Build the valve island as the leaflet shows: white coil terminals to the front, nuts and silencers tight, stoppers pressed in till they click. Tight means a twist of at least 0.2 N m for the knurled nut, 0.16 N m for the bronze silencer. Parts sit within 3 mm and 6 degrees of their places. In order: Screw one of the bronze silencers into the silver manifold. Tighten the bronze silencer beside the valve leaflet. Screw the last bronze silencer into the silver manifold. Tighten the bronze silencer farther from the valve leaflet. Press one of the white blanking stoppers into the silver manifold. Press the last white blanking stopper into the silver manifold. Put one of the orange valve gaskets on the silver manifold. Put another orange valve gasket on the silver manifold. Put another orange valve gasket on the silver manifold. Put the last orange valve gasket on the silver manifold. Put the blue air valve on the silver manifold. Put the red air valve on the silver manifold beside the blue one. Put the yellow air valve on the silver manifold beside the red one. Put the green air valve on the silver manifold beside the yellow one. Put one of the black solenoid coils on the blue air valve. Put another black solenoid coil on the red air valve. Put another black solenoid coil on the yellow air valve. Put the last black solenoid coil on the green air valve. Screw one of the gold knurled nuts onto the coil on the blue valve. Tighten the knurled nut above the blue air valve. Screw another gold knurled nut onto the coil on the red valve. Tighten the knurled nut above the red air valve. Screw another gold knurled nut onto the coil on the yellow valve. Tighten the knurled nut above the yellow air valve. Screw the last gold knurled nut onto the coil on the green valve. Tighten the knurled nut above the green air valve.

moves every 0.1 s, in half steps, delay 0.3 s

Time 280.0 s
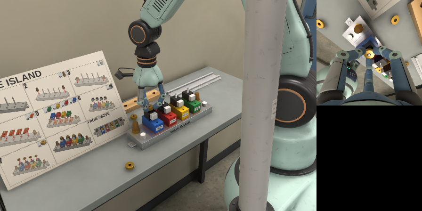C533 R488617436500600500569500573020t500483647i516510646m484509646e540492405

R500500500500596500500
R500500500500574500500t500507497i491495496m508494496
R500500500500544500500t500502499i497498499m503498499
R500500500500516500500t500499500i501500500m499500500
Rt500497500i503502500m497501500
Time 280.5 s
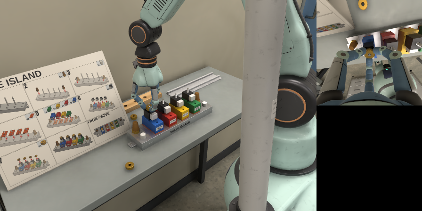C533 R487617436499600500598501482020t500483646i516510646m484509646e540492405

Rt500495500i504503500m496502500
Rt500493500i505503500m494503500
Rt500495500i503501500m497502500
R500500500500496500500
R500500500500472500500
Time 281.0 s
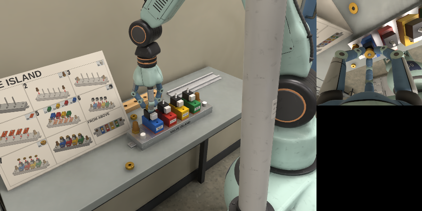C533 R487617436499600500595501469028t500479647i520512647m481511646e540492405

R500500500500442500500
R500500500500416500500
R500500500500398500500
R500500500500388500500
R500500500500388500500
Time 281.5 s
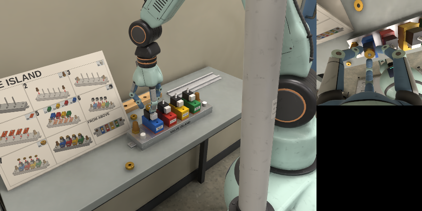C533 R487617436499600500600501499034t500475647i522512647m478513646e540492405

R500500500500390500500
R500500500502386501500
R500500500502388501500
R500500500500388500500
R500500500500386500500
